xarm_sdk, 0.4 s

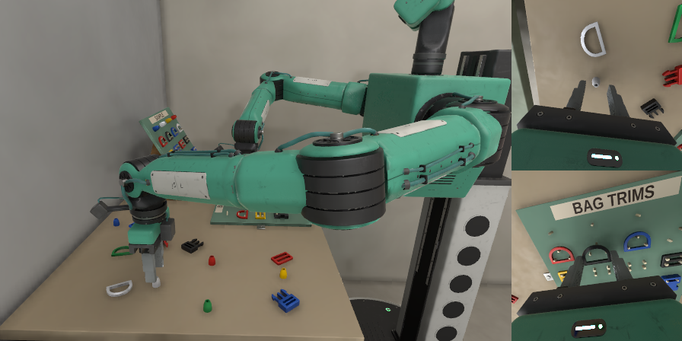R 524 -79 48, 0 1 -100, -1 -100 -1, 49. L 701 306 41, 0 0 -100, 0 -100 0, 39. Base. Camera 493 850 453, 0 -95 -33, -100 -1 2
right.set_servo_cartesian([524.5, -78.6, 47.7, -179.6, 0.2, -0.6])
right.set_gripper_position(379)
left.set_servo_cartesian([700.8, 306.2, 41.2, 180.0, -0.1, -0.2])
left.set_gripper_position(304)
base.move(0.0, 0.0, 0.0)

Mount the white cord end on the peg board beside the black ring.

right.set_servo_cartesian([525.0, -80.7, 41.9, -179.9, 0.1, 0.1])
right.set_gripper_position(304)
left.set_servo_cartesian([700.8, 306.4, 41.0, 179.9, -0.1, -0.2])
base.move(0.1, 0.0, 0.0)
